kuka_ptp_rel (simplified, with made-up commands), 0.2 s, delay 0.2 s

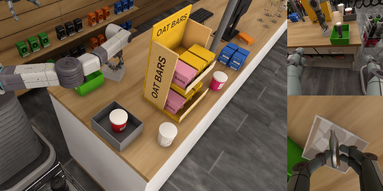R joints 102 45 -98 57 -86 89 -130, 673 -376 65, -2 -3 -100, 79 -62 0, 16, tips 0 -16 145, 12 17 146, -12 17 146. L joints 54 41 -17 116 -83 85 -127, 467 95 296, 19 -81 -55, -97 -8 -23, 126, tips 0 75 145, 12 -74 147, -12 -74 147. Torso joints 239. Camera -13 -1079 948, 55 37 -75, 65 -75 10

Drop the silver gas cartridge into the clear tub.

R: PTP_REL {A1 -0.07, A2 -0.08, A3 0.08, A4 -0.12, A5 -0.04, A6 0.01, A7 -0.03}
R: GRIP(0.8)
L: PTP_REL {A1 0.08, A2 -0.03, A3 -0.03, A4 -0.07, A5 0.00, A6 0.02, A7 0.00}
